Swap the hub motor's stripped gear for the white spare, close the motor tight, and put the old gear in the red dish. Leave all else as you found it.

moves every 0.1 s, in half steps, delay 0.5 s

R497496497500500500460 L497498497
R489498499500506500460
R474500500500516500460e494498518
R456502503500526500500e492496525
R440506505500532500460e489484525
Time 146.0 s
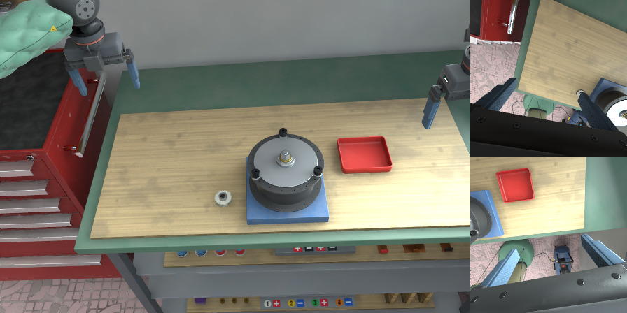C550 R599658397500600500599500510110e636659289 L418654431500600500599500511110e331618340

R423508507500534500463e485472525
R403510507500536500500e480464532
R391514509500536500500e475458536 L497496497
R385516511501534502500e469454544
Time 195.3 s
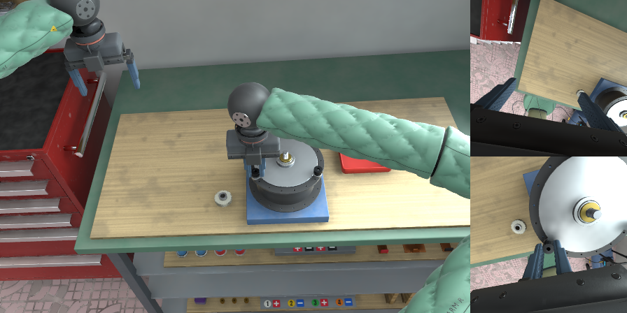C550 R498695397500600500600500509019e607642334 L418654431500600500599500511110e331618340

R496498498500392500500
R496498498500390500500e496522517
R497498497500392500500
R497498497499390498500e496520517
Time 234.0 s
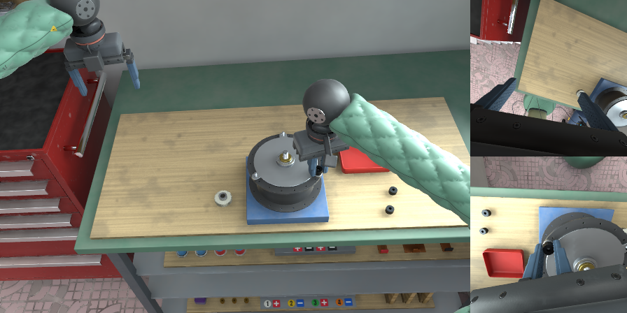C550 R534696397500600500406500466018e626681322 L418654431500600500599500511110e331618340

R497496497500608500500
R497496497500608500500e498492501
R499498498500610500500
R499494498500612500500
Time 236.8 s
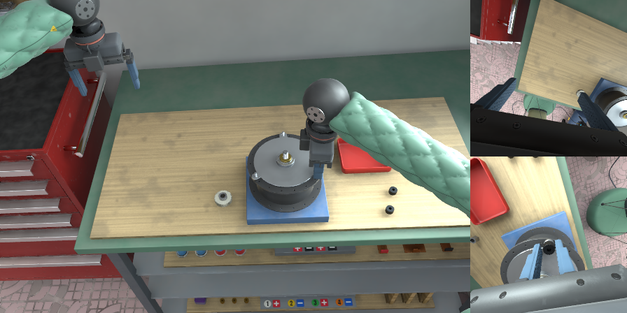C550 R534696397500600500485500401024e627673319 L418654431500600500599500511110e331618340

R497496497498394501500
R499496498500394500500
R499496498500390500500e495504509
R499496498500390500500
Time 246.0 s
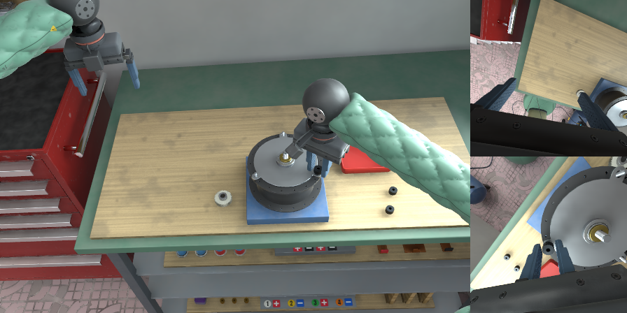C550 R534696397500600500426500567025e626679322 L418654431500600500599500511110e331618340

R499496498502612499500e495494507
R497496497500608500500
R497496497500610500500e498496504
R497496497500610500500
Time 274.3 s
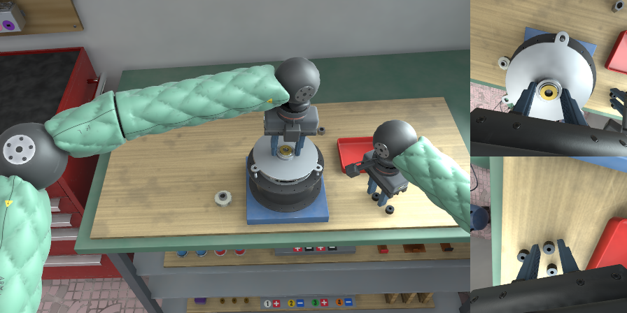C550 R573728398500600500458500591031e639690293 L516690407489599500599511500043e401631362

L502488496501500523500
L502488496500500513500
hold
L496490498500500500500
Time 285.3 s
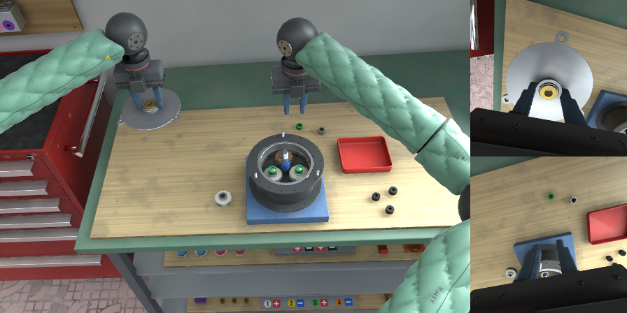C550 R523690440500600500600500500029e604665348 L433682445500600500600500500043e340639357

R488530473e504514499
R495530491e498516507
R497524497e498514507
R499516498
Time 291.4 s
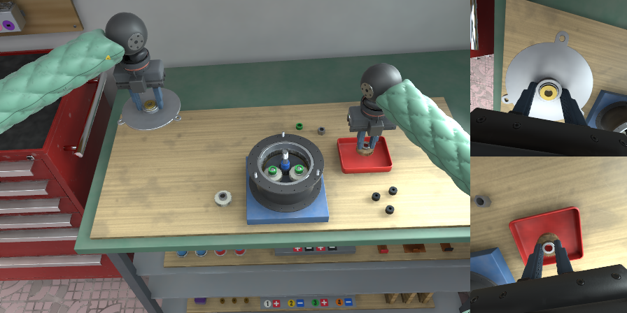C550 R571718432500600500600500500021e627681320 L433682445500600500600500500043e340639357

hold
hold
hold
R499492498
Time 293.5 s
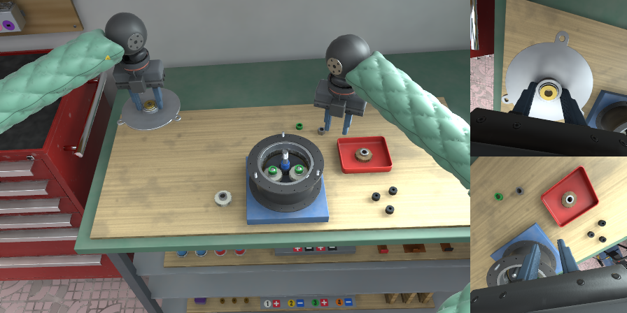C550 R545690424500600500592500461032e621669329 L433682445500600500600500500043e340639357

R383500461498524501500e447480552
R386518462500524500500e447482549
R391542462501524502500e448492548
R405562467501522502500e454508545
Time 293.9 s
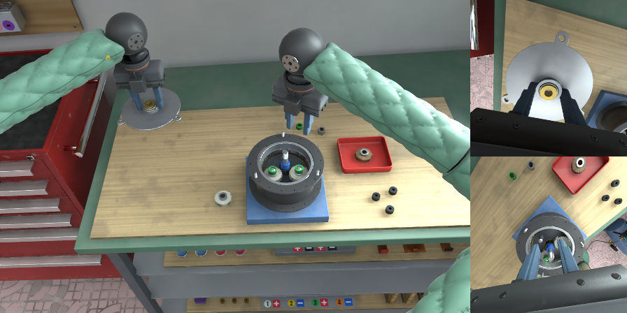C550 R521680416501600500584500445032e612661338 L433682445500600500600500500043e340639357

R424582474500522500500e462520542
R442596480498524501500e471532537
R466590487500524503500e485538525
R480584491501522502500e490534519
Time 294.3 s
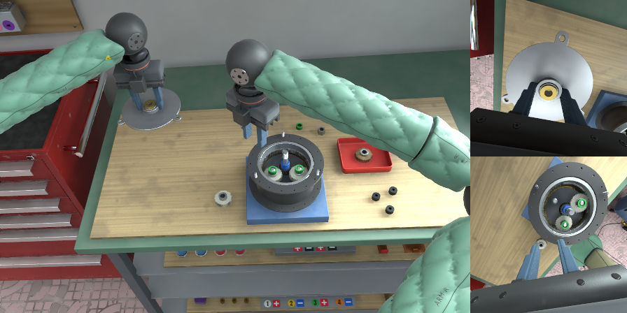C550 R495680408501600500572499431032e601655348 L433682445500600500600500500043e341639357

R491564495500518500500
R495548497500516500500
R497528497
R497514497
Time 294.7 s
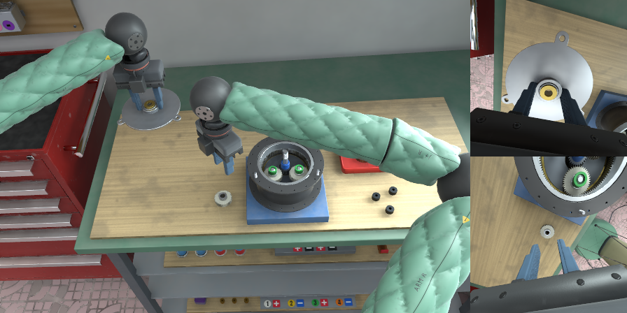C550 R478697403501600500559500419032e594657355 L433682445500600500600500500043e341639357

R499504498
hold
hold
hold
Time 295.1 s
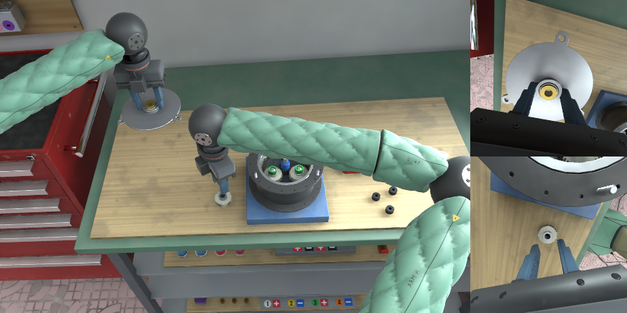C550 R476713402500600500547500412032e593662357 L433682445500600500600500500043e341639357

R497502497
R499510498
R497518500
R497522500
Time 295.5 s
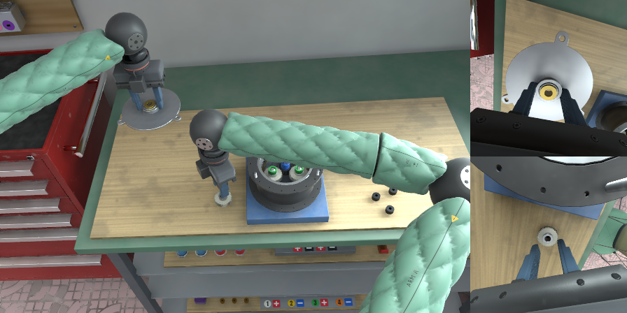C550 R475716402500600500546500411032e593664357 L433682445500600500600500500043e341639357

R499526498
R499528498
R497522497
R497510497
R499502498
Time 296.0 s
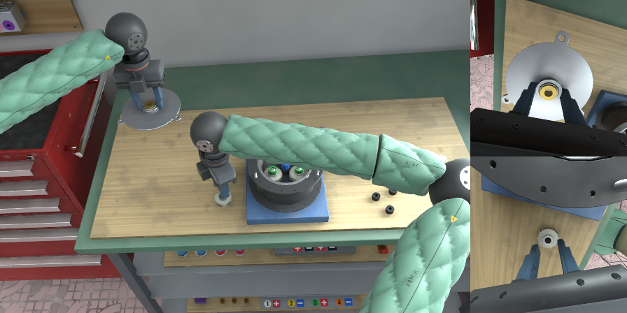C550 R476718402500600500546500411032e593665358 L433682445500600500600500500043e341639357

hold
R499496498500502500468
hold
hold
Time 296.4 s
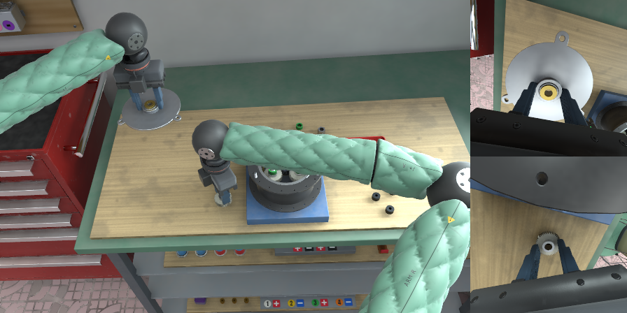C550 R475724402500600500546500411032e593668358 L433682445500600500600500500043e341639357

hold
hold
hold
R497492497
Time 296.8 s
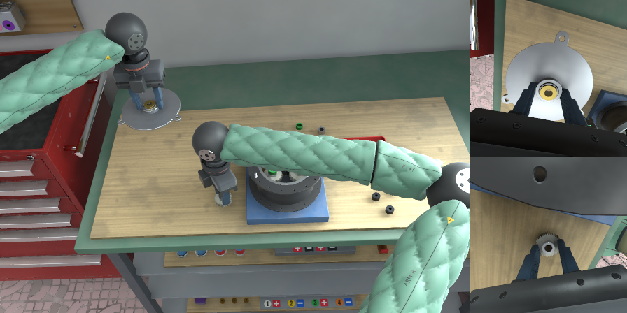C550 R475725402500600500546500411032e593668358 L433682445500600500600500500043e341639357

R497486497
R497476497e493490504
R499466498
R499454498
R499444498500496500500
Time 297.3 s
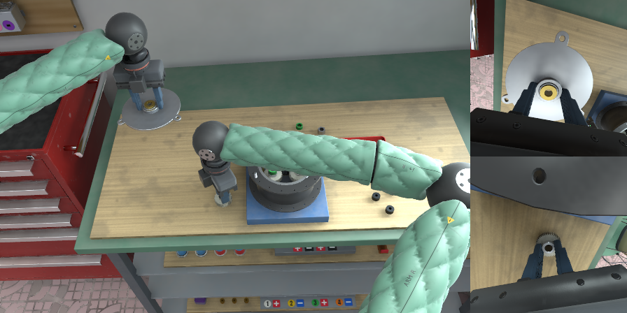C550 R475725402500600500545500411021e593668358 L433682445500600500600500500043e341639357

R500428497500484500500
R504414499500470500500
R513398503500458500500e498472494
R525388508502452499500e500468490
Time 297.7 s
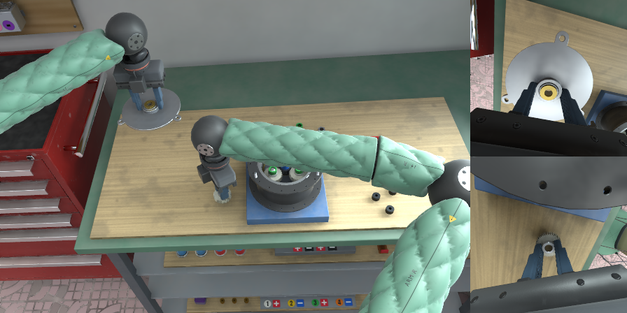C550 R475720402500600500545500411021e593666358 L433682445500600500600500500043e341639357

R545386514502448499500e509476485
R563400520499446498500e516488482
R584426530500446500500
R598450534500446500500
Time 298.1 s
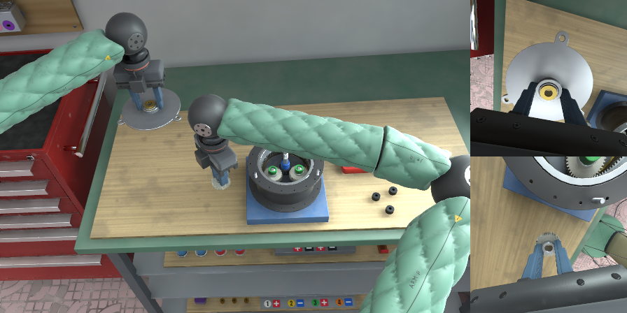C550 R476703403500600500559500419021e593661357 L433682445500600500600500500043e341639357

R604480536500446500500
R596506532502448499500e538536474
R578530526500454497500e530536480
R555544517500462497500e523534487
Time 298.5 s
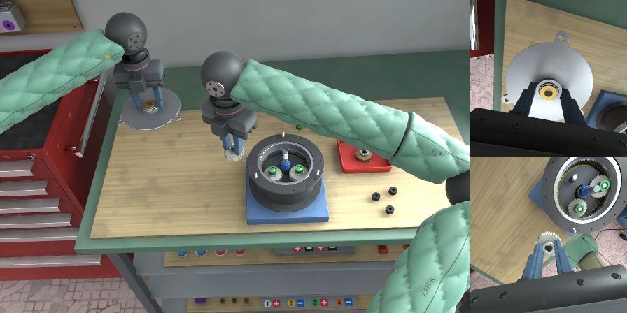C550 R488681407500600500586500449021e596654352 L433682444500600500600500500043e341639357

R526548507502478499500e513530494
R506542501e506524501
R499536498
R497526497
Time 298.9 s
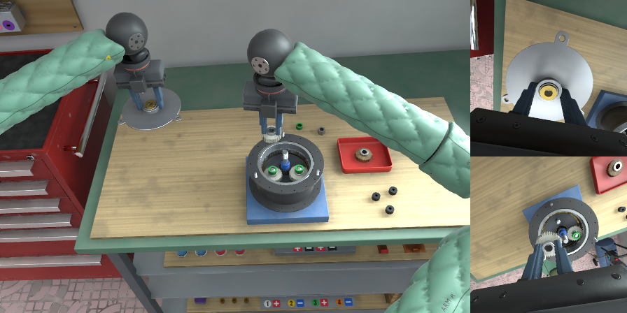C550 R510679415499600500599501486021e606660344 L433682445500600500600500500043e341639357

R497516497
R497512497
hold
hold
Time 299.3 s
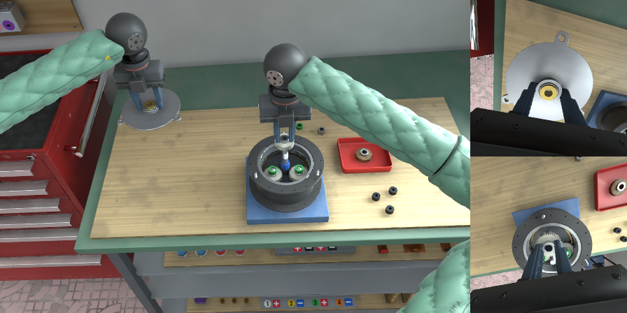C550 R516689417500600500600500500021e611666341 L433682445500600500600500500043e340639357

hold
hold
hold
R499500498
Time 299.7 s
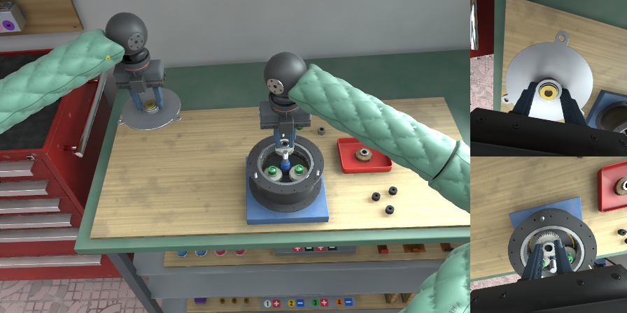C550 R516694417500600500600500500021e612668340 L433682445500600500600500500043e341639357

R499506498
R497508497
R497506497
R497506497
R499508498
R499508498
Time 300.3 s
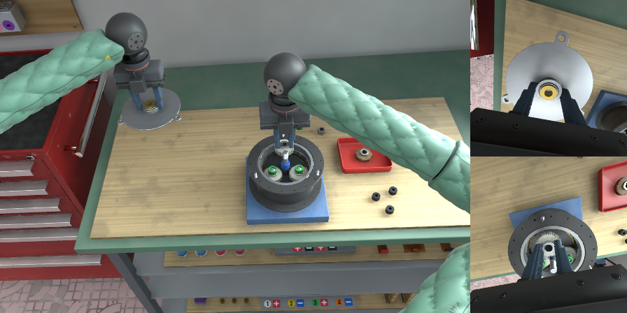C550 R516694417500600500600500500021e612668340 L433682445500600500600500500043e341639357

R497508497
R497506497
R497506497
R499506498
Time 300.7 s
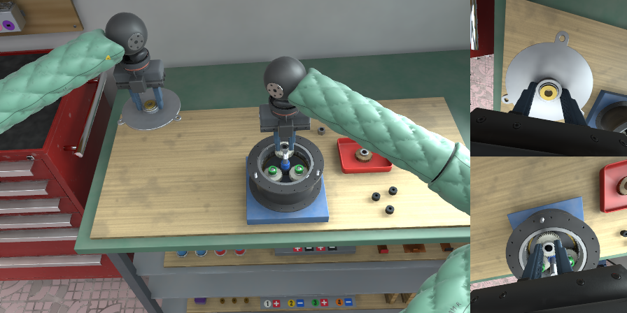C550 R516696417500600500600500500021e612669340 L433682445500600500600500500043e341639357

R499506498
R497506497
R497508497
R499508498
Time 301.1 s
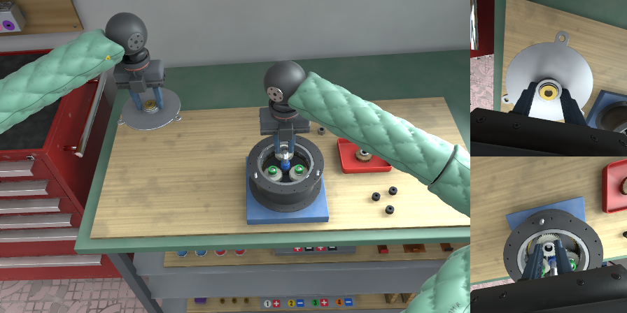C550 R516699417500600500600500500021e612670340 L433682445500600500600500500043e340639357

R499506498
hold
hold
hold
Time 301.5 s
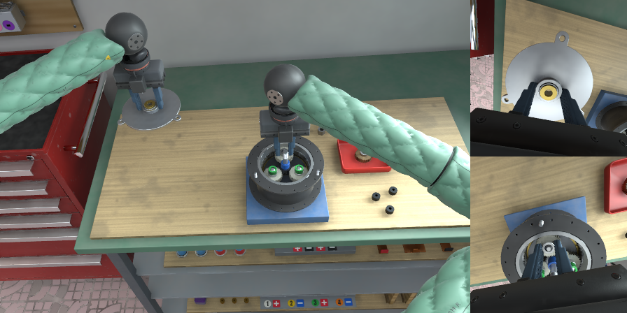C550 R516701417500600500600500500021e613671340 L433682445500600500600500500043e340639357

R497498497500500500510
R497498497500500500507
hold
hold
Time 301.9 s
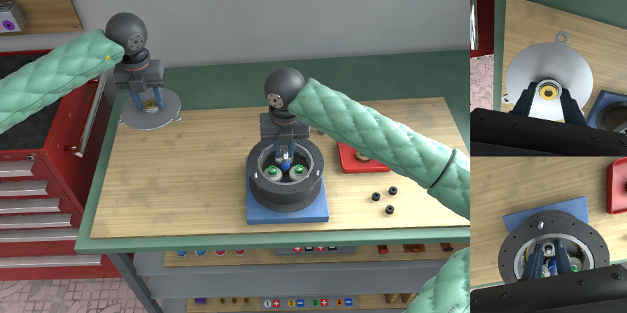C550 R516703417500600500600500500021e613672340 L433682445500600500600500500043e340639357

R499490498
R499482498e494490505
R497470497e492486506
R497456497
R497444497
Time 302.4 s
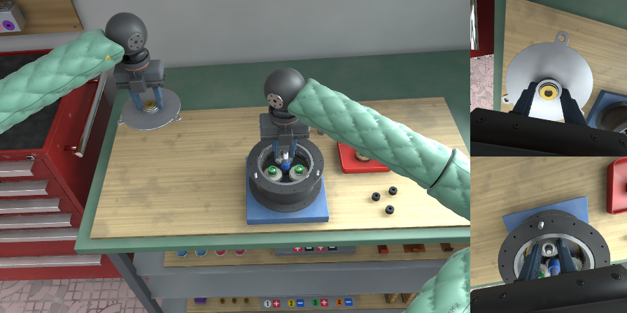C550 R516703417500600500600500500028e613672340 L433682445500600500600500500043e340639357

R497432497
R504436515500500500503
R514450545
R523478572e470494533
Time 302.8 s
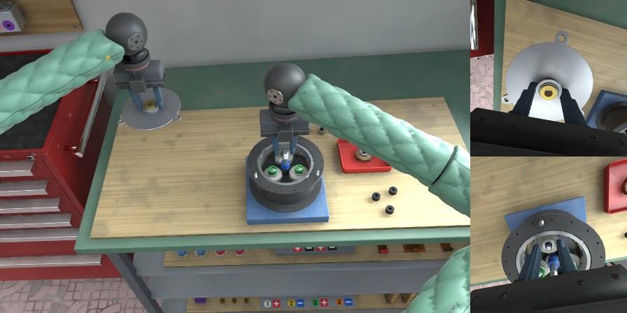C550 R516699417500600500600500500028e613670340 L433682445500600500600500500043e341639357

R527504589e465502539
R529526592e466508538
R528540591
R526548585
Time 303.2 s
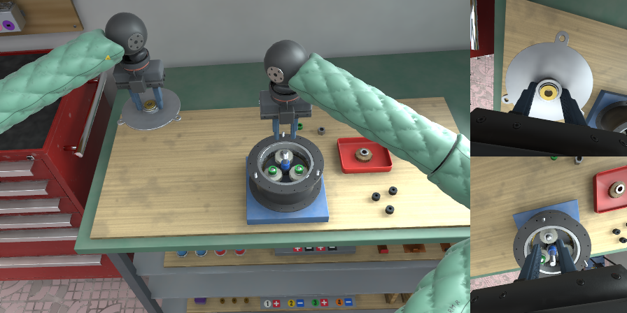C550 R517686420500600500600500500028e610666341 L433682444500600500600500500043e341639357

R526560582
R523566572
R518572560e473528530
R511570542
